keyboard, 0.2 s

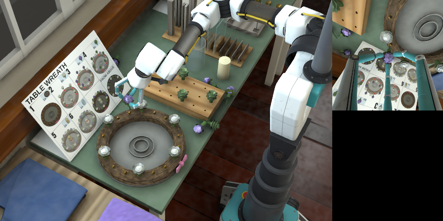R -150 1311 1096, -32 93 19, -53 -1 -85, 34, tips 0 -21 199, 22 13 199, -20 12 199. Base. Camera 2229, 0 78 62, 100 1 0

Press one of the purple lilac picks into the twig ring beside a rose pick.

> d1 f4 w1 k2 j1 x5 thumb 0 4 -3 index -5 -3 -4 middle 5 -3 -4
